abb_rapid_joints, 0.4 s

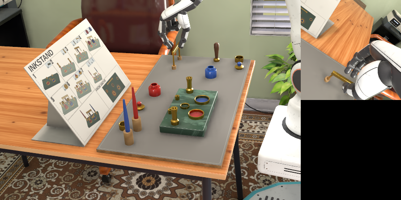R joints 37 18 97 24 50 -79, 620 -285 844, 0 0 -100, 99 11 0, 22, tips 21 45 176, 34 89 178, 9 89 178, -14 57 93, -31 56 84. Torso joints 322. Camera -6 1199 1513, 40 -77 -50, -91 -41 -8
MoveAbsJ [36.8,18.2,96.7,24.3,50.1,-79.3], vmax, fine, tool0;
g_MoveTo 22.3;
Set_thumb [21.3,45.1,176.2];
Set_index [33.7,88.7,177.9];
Set_middle [9.2,88.7,177.5];
Set_ring [-13.8,57.2,93.3];
Set_little [-30.6,55.7,84.0];
Set_torso [322.4];

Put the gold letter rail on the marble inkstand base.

MoveAbsJ [36.9,18.8,97.7,26.0,48.4,-80.5], vmax, fine, tool0;
g_MoveTo 24.3;
Set_thumb [21.3,43.8,176.4];
Set_index [33.5,89.6,178.1];
Set_middle [9.2,89.6,177.7];
Set_ring [-14.2,57.4,94.0];
Set_little [-29.6,55.8,84.2];
